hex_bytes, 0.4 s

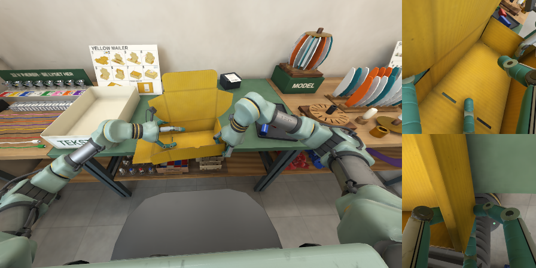R 95 480 345, -24 97 3, 82 22 -53, 16, tips 0 -17 143, 12 9 142, -12 10 142. L -116 448 420, 79 46 40, 60 -70 -38, 99, tips 0 58 147, 50 -29 146, -49 -29 146. Base. Camera 1329, 0 74 67, 100 0 0

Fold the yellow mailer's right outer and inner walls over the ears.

80A7F47F883088D9E1FF38008008008008008007F17F780980080080080080080024280080080080080080080C80C802800800800
